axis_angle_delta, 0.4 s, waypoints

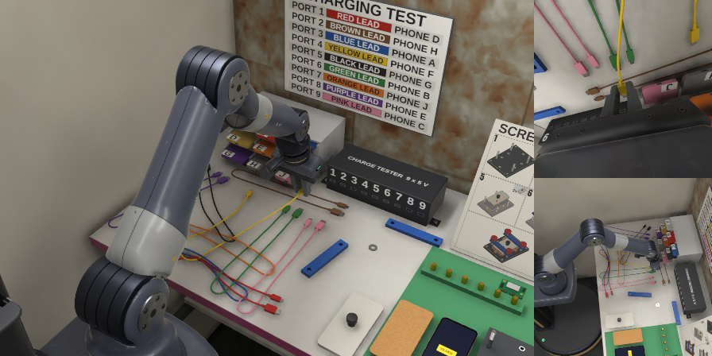R 642 26 60, 26 -1 -97, 1 100 0, 15. Base. Camera -325 -537 980, 65 44 -62, 55 -83 -2

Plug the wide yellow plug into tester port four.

position: 3.6 -8.3 -0.4; rotation: -0.29 0.03 0.96 0.5; gripper: 0.0
base: 0.0 0.0 0.0
